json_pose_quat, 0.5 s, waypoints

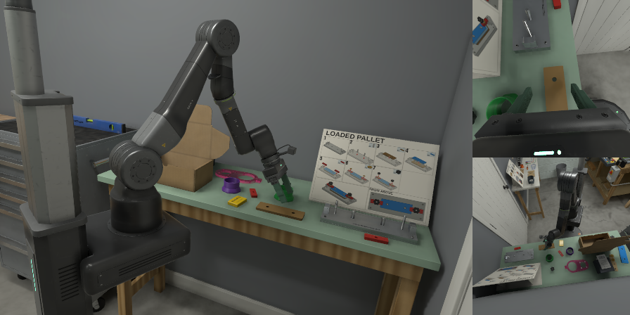R 541 -175 929, 21 -46 -86, -91 -41 -1, 79. Base. Camera -312 -787 1382, 66 69 -30, 73 -68 7
{"arm": {"position": [0.541, -0.175, 0.929], "rotation": [0.139, 0.809, -0.527, 0.221], "gripper": 0.079}, "base": [0.000, 0.000, 0.000]}

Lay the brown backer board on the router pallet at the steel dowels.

{"arm": {"position": [0.531, -0.164, 0.912], "rotation": [0.138, 0.812, -0.523, 0.217]}}
